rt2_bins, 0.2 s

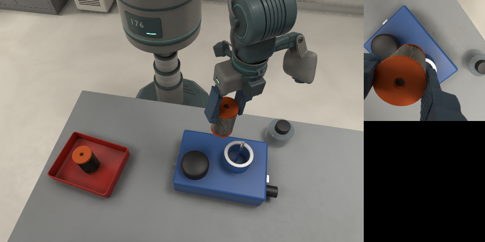R 517 427 285, 0 -1 -100, -66 75 -1, 55. Base. Camera 877 441 790, -48 -20 -85, -35 94 -3

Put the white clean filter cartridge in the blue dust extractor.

0 134 158 128 128 128 133 127 128 128 128
